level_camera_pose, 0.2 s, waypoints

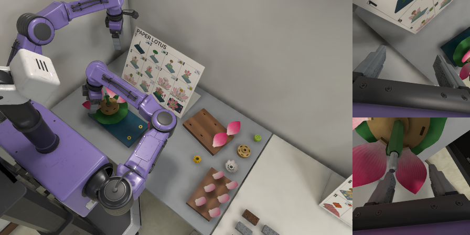R -320 935 630, -30 95 -10, 35 1 -94, 66. L -219 827 939, 0 100 0, 0 0 -100, 94. Base. Camera 1085, 6 85 52, 100 -7 0
R420734408470595490535501406066 L445707485500600500500500400094 B500500500

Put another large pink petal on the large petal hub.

R420731407
